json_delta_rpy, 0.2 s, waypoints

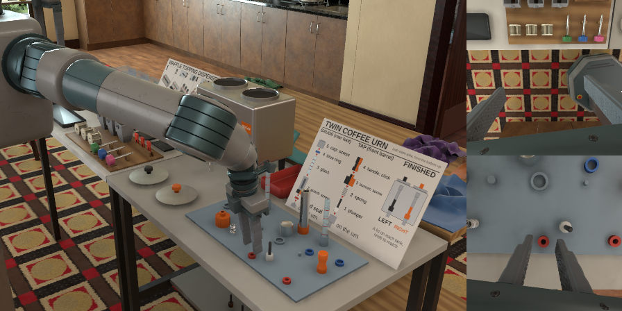R 414 -529 50, 15 -4 -99, -26 -97 0, 38. L 420 471 432, 0 0 -100, 0 -100 0, 128. Base. Camera -402 -1267 790, 65 64 -41, 71 -71 1

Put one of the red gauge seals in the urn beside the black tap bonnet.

{"right": {"position": {"x": -0.8, "y": 0.3, "z": -4.3}, "rotation": {"roll": -0.3, "pitch": -0.1, "yaw": -0.3}}, "left": {"position": {"x": -0.5, "y": 0.0, "z": 0.2}}}
